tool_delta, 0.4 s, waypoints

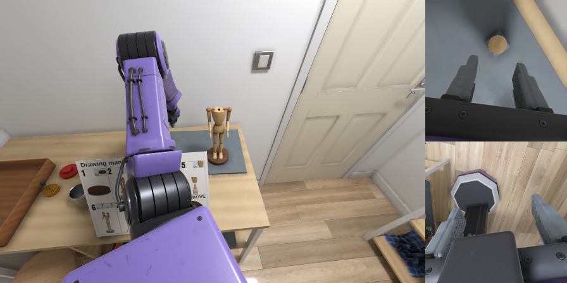R 481 351 -165, 0 100 0, 47 0 -88, 94. L -225 592 659, -27 95 16, 67 7 74, 49. Base. Head 62 47. Camera 722, 0 73 69, 100 0 0

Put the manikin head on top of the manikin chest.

R500500500 L510496530489509507500 B500500500
